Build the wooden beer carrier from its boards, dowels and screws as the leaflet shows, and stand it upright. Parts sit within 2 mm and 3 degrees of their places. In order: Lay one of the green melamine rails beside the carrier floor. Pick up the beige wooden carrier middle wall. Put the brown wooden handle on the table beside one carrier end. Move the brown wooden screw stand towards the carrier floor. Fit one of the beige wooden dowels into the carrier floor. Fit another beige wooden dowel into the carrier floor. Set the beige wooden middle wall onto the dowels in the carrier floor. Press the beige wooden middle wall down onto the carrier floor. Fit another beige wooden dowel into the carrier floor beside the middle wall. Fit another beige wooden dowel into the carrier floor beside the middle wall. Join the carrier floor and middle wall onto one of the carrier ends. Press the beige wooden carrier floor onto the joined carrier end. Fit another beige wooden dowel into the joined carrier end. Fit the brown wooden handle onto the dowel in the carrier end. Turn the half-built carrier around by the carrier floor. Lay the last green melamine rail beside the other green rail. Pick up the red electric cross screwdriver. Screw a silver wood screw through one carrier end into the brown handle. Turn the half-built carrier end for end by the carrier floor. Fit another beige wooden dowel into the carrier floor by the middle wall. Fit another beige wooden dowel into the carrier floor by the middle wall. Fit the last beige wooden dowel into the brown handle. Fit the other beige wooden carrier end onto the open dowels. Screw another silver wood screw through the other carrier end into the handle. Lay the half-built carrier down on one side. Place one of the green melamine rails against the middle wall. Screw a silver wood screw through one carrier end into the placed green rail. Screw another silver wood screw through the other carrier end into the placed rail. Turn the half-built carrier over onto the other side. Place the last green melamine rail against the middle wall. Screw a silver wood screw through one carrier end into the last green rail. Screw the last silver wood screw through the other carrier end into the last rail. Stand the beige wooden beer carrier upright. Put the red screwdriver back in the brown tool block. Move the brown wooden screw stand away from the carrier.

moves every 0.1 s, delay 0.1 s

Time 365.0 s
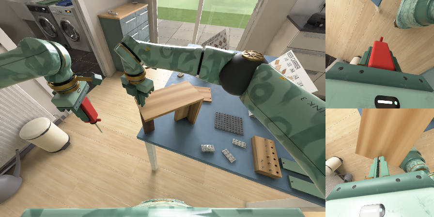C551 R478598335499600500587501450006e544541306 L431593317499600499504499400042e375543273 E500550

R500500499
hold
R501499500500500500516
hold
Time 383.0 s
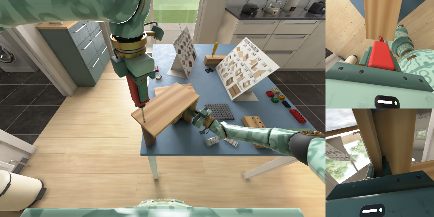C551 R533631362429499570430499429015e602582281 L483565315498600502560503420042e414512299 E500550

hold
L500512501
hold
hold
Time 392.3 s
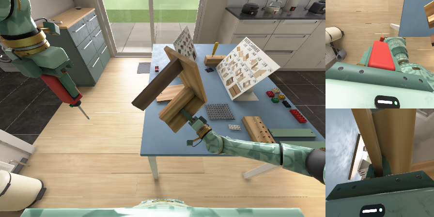C551 R526625347443500582461412473015e609585269 L430565316498600500597502477042e376518269 E500550

R484504486490503516500
R484503487491503516500
R483501486492503516500
R484500487492503516500
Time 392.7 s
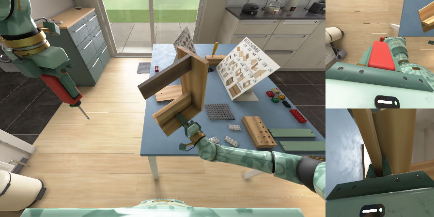C551 R519627342447500585483402490015e605592266 L430565316498600500597502477042e376518269 E500550

R483498488492503516500
R482496488492503516500
R482494489493503516500
R482493489493502516500e486510495
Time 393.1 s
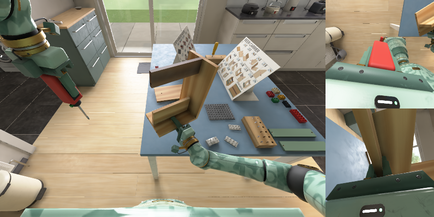C551 R511627337452500588512401507015e599599261 L430565316498600500597502477042e376518269 E500550

R482491490493502516500e486510496
R482490490493503515500e486510495
R483488491493503515500
R483486493494503516500
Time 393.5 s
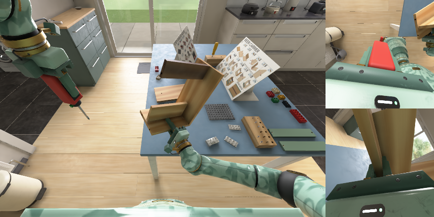C551 R504625334456501590534408518015e594603260 L430565316498600500597502477042e376518269 E500550

R484485494495503516500
R484483494495503516500
R485482495495503515500
R486481496495503515500
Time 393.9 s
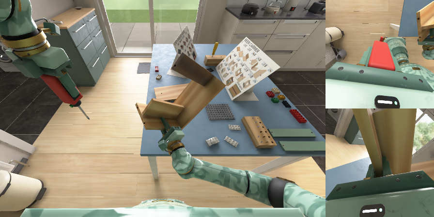C551 R498619331460501592558423526015e588608256 L430565316498600500597502477042e376518269 E500550

R487480496495503516500
R488479497496503515500e485506497
R490477498496503515500
R491477499496503515500
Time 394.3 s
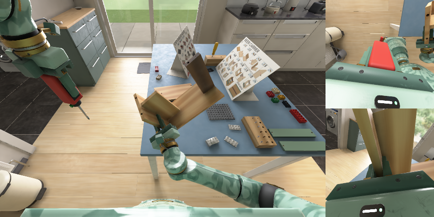C551 R492611330466501594579447530015e579612252 L430565316498600500597502477042e376518269 E500550

R492476500496503516500
R493475501497503516500
R495476502497503515500
R497480502497503515500e486502498
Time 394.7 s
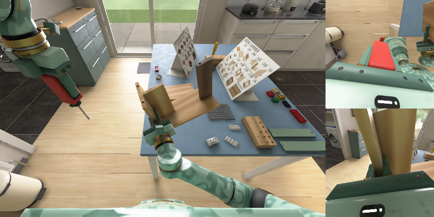C551 R489603331469501595591470530015e573614250 L430565316498600500597502477042e376518269 E500550

R499495502497503515500
R499514503498503515500
R500534503498502511500
R501546501499501506500e498502492
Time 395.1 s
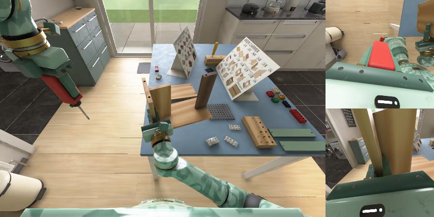C551 R488605333474500596596497526015e567615247 L430565316498600500597502477042e376518269 E500550

R502543499500501501500e500501497
R501533498
R500516499
R500504499502500496500
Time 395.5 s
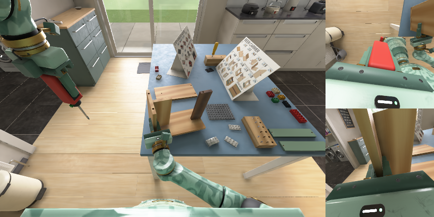C551 R489621333474501597597503525015e566616244 L430565316498600500597502477042e376518269 E500550

hold
hold
hold
R500507499504500496500
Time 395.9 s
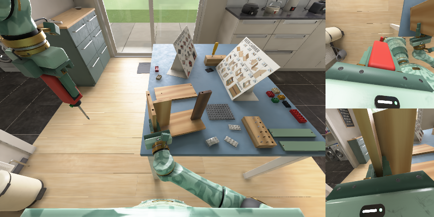C551 R489622333475501597597502525015e566616244 L430565316498600500597502477042e376518269 E500550

R500515499505500494500
R500516499
R500511499
R500506498
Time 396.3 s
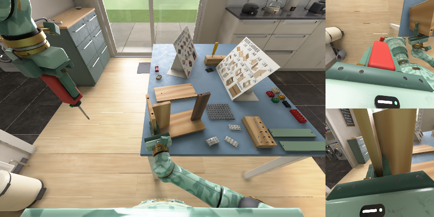C551 R489627333475499597597498525015e565616245 L430565316498600500597502477042e376518269 E500550

hold
hold
R501501499
hold
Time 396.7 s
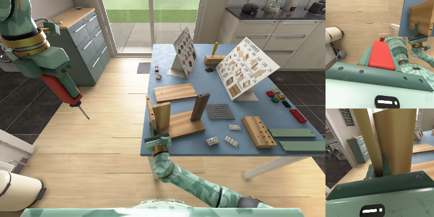C551 R489628333475499597597498525015e565616245 L430565316498600500597502477042e376518269 E500550

hold
hold
R500502498501500499522
hold
hold
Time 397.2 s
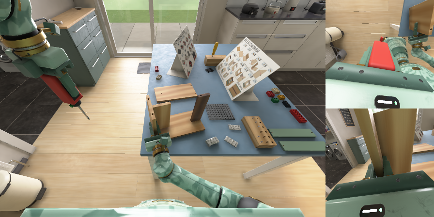C551 R489629333475499597597498525033e565616245 L430565316498600500597502477042e376518269 E500550

hold
R502499496503500500500
R504498487507500501500
R506498477510500502500
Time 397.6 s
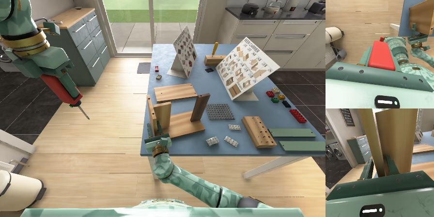C551 R489629332475497597597497525037e565616245 L430565316498600500597502477042e376518269 E500550

R508497470513500504500
R508496469514499504500
R506496475512499503500
R508497484506500501500
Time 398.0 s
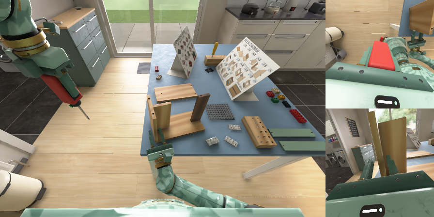C551 R492628321475480595597497525037e568616240 L430565316498600500597502477042e376518269 E500550

R511498494498501497500
R517498500492501493500
R522497502488501490500
R525497503486501489500e529494490
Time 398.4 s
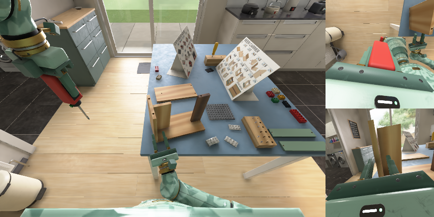C551 R498627318474484595597492525037e577616235 L430565316498600500597502477042e376518269 E500550

R525497502485501489500e527493492
R525496502485500489500e526493494
R526496502485500488500e524492496
R526497501485499488500e523491501
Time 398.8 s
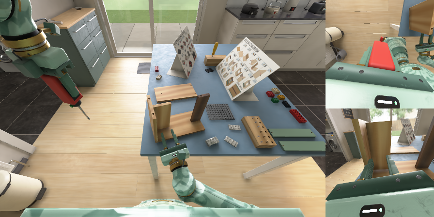C551 R508626319474510596594482528037e588612232 L430565316498600500597502477042e376518269 E500550

R526497501485499488500e523490506
R526497501485499489500
R526497501484498489500
R526497501484498489500
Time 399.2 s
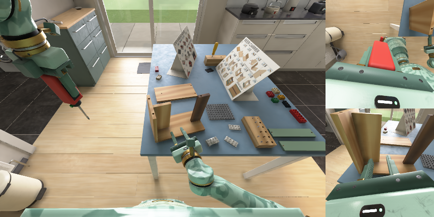C551 R519624319476535590590473535037e598608235 L430565316498600500597502477042e376518269 E500550

R526497501484497489500
R526498500484497489500
R527497500484497489500e517485520
R527497500484496489500
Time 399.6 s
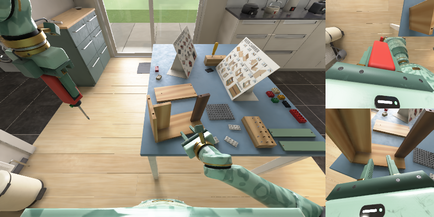C551 R530623319478558578583469546037e605602242 L430565316498600500597502477042e376518269 E500550

R527497500484496490500
R527496499483496490500
R527496499483495491500
R528496499483495491500
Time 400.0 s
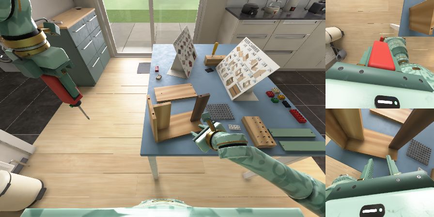C551 R540622318483575564576469557037e610597248 L430565316498600500597502477042e376518269 E500550

R528496499483495491500
R528495499483495491500
R528495499483495492500
R528495499483495492500
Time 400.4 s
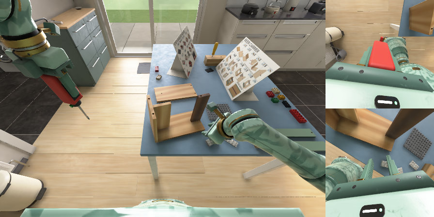C551 R552619317489591540565476572037e618586257 L430565316498600500597502477042e376518269 E500550

R528494499483494493500
R528494499483494493500
R527494498483494494500
R524495498485495495500
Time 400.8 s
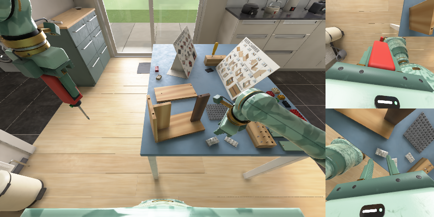C551 R562617317495598519557487581037e620579262 L430565316498600500597502477042e376518269 E500550

R519495499488496496500
R513496499492497497500
R506498499496499499500
hold
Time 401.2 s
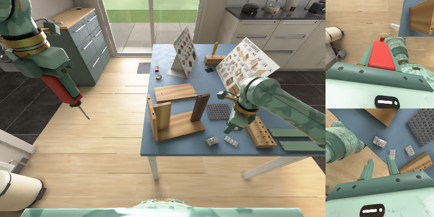C551 R570615316500600501550499586037e622573266 L430565316498600500597502477042e376518269 E500550

hold
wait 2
R500499500
R500494499e503486502 L500493499e500496500
R500486499e506469502 L500485499e501487499
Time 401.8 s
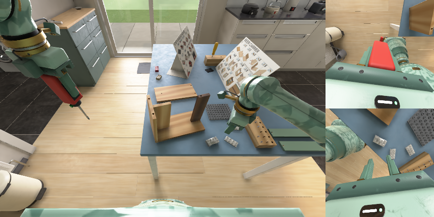C551 R570615316500600500551500586037e622572266 L430565316498600500597502477042e376518269 E500550

R501478500e506459502 L500477499e502478497
R501474499e504459502 L500473498e502475497
R500472499e503462501 L500471499e503474497
R500475499e501467500 L500474500e502475498
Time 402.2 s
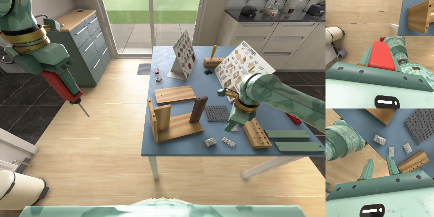C551 R571614319500600500551500586037e624566269 L430563318498600500597502477042e377518271 E500550

R500478499500500500500e500470499 L500477500e502477498
R500479500e500471500 L500479500e502477498
R500484500e500474500 L501483500e501480499
R500492499e500482500 Le501488500
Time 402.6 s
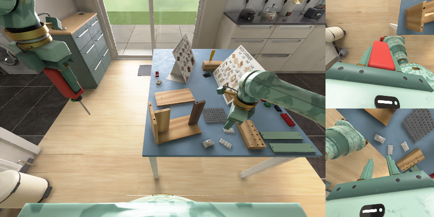C551 R570614321500600500551500586037e624561272 L430564321498600500597502477042e378517272 E500550

hold
hold
hold
L500497499
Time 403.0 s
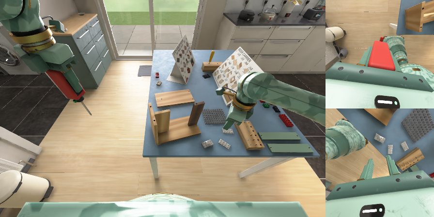C551 R570615321500600500551500586037e624559272 L430565321498600500597502477042e378517272 E500550

R501500500500500500485
R510504500500503500500
R521510499500506500500
R533517499500509500500
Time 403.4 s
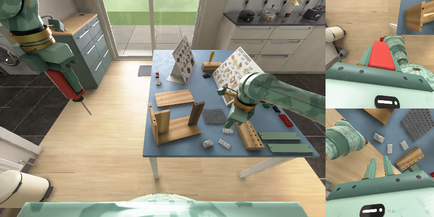C551 R575617321500600500554500584022e626559270 L430565321498600500597502477042e378517272 E500550

R542521499500512500500
R546523499501513500500
R547524500501514500500
R548525500500514500500
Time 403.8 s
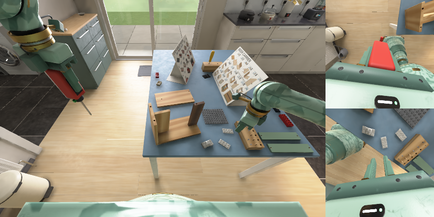C551 R593627321500600500569500572022e631559261 L430565321498600500597502477042e378517272 E500550

R547524500500514500500
R548524499501513500500
R548524499501513500500
R547524499501514500500
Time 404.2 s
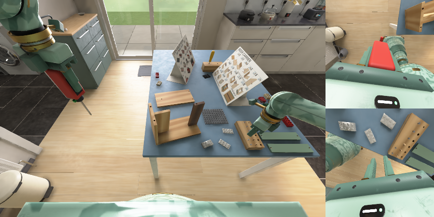C551 R613638321499600500582501557022e632559255 L430565321498600500597502477042e378517272 E500550

R546524499500514500500
R542527500500512499500
R536531500501510499500
R523531500501507500500
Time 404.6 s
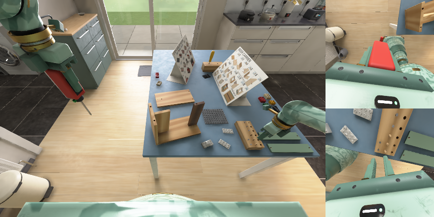C551 R629648321499600500590501543022e632562255 L430565321498600500597502477042e378517272 E500550

R509528500
R501518500
R499507500500500499500
hold
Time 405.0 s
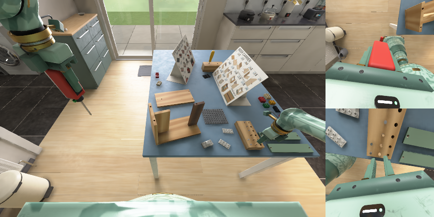C551 R634658321499600500592501539022e629568258 L430565321498600500597502477042e378517272 E500550

hold
hold
hold
R500510499
R500521499499500499500
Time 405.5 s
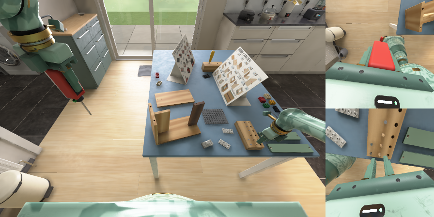C551 R633658321500600500592500539022e628568258 L430565321498600500597502477042e378517272 E500550

R500524499
R500519500
R500511500
hold
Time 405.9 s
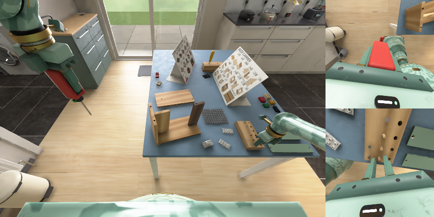C551 R634667321500600499592500539022e624574261 L430565321498600500597502477042e378517272 E500550

hold
hold
R500499499500500500478
hold
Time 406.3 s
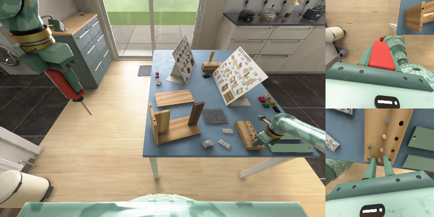C551 R633668321500600499592500539019e624574261 L430565321498600500597502477042e378517272 E500550

hold
hold
R500500500
hold
hold
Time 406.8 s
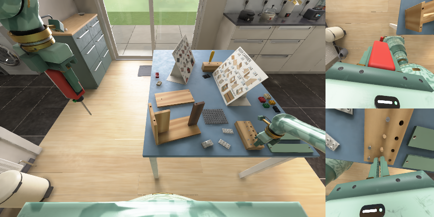C551 R633668321500600499592500539006e624574261 L430565321498600500597502477042e378517272 E500550

hold
R500487500
R497474500501501500500
R486467500500503500500
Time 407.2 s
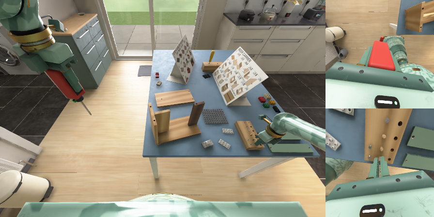C551 R633663321501600500592499538006e627571259 L430565321498600500597502477042e378517272 E500550

R471467501500505501500
R458472503500508501500
R450478503500509501500
R447481503499510501500e498495509
